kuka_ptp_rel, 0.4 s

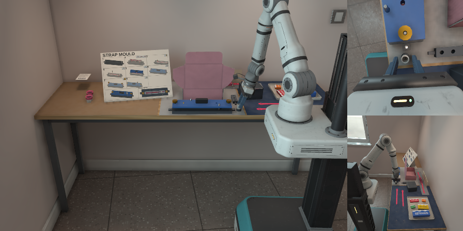R joints 70 34 136 77 17 -146, 253 -332 39, 31 1 -95, 2 -100 0, 38. Torso joints 490. Base. Camera 535 1388 839, 5 -89 -45, -100 -5 -1

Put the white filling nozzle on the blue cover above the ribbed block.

PTP_REL {A1 -0.06, A2 0.14, A3 -0.12, A4 0.03, A5 -0.02, A6 -0.01}
GRIP(11.0)
